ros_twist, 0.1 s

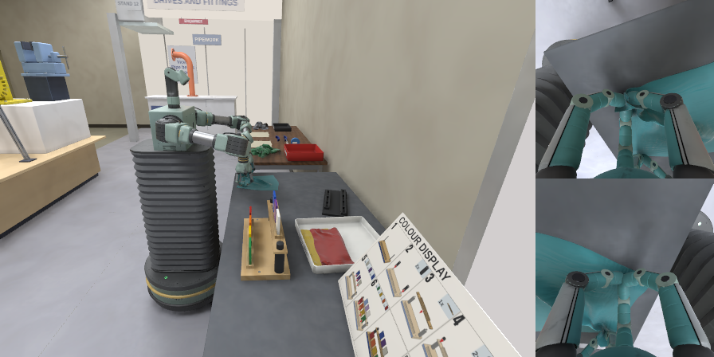R 401 -71 11, 0 1 -100, -94 33 0, 0, tips 0 -10 138, 5 1 135, -6 2 135. L 409 97 12, 0 0 -100, 97 26 0, 2, tips 0 11 141, 6 -3 137, -9 -3 137. Base. Camera 481 -1482 617, 4 93 -37, 100 -4 1

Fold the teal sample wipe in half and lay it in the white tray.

right_twist: {linear: {x: 0.004, y: -0.024, z: 0.010}, angular: {x: 0.00, y: 0.00, z: 0.00}}
right_gripper: {position: 0.039}
right_thumb: {thumb_x: 0.000, thumb_y: 0.000, thumb_z: 0.000}
right_index: {index_x: 0.000, index_y: 0.000, index_z: 0.000}
right_middle: {middle_x: 0.000, middle_y: 0.000, middle_z: 0.000}
left_twist: {linear: {x: -0.001, y: 0.029, z: 0.006}, angular: {x: 0.00, y: 0.00, z: 0.00}}
left_gripper: {position: 0.000}
left_thumb: {thumb_x: 0.000, thumb_y: -0.007, thumb_z: 0.011}
left_index: {index_x: 0.001, index_y: 0.001, index_z: 0.018}
left_middle: {middle_x: -0.005, middle_y: -0.004, middle_z: 0.016}
cmd_vel: {linear: {x: 0.000, y: 0.000}, angular: {z: 0.00}}
